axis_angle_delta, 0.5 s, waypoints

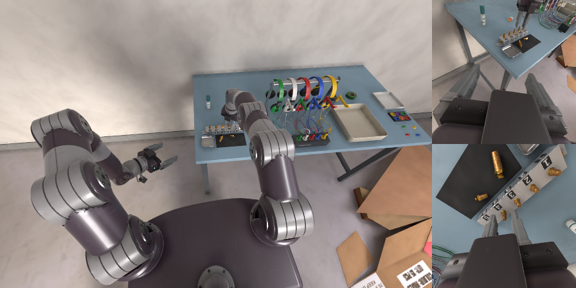R 627 -206 65, 9 0 -100, 61 79 6, 30. L 444 137 149, 56 -69 -45, -79 -62 -3, 94. Camera 12 -12 843, 53 -10 -84, -18 -98 0

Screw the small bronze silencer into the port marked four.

right position: 0.0 0.1 -0.2; rotation: 0.08 0.01 -1.00 21.0; gripper: 0.6
left position: 0.0 0.0 0.0
